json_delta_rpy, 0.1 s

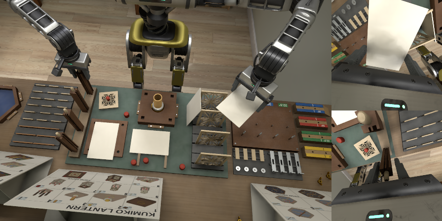R 311 -285 986, -1 0 -100, -5 -100 0, 42. L 400 354 1058, 0 0 -100, -67 -74 0, 103. Base. Camera 822 78 1746, -45 -1 -89, -8 100 3

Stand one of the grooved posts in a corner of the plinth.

{"right": {"grip": 0.02}, "left": {"grip": 0.84}}
